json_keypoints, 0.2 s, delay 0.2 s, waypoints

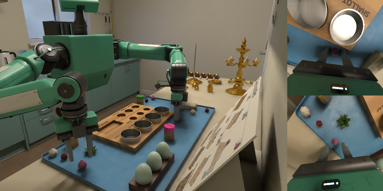R 498 -454 60, 0 0 -100, 50 86 0, 44. L 622 8 28, 0 0 -100, -26 97 0, 44. Camera 908 -773 401, -49 82 -32, 86 51 -1
{"right": {"points": [497.9, -453.6, 179.7, 481.8, -481.1, 59.7, 513.9, -426.2, 59.7]}, "left": {"points": [622.0, 8.3, 148.4, 614.0, 39.1, 28.4, 630.2, -22.5, 28.4]}}

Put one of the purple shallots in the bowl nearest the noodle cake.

{"right": {"points": [497.3, -453.0, 180.0, 481.1, -480.5, 60.0, 513.2, -425.6, 60.0]}, "left": {"points": [622.0, 8.6, 149.9, 617.0, 28.2, 29.9, 627.4, -11.1, 29.9]}}
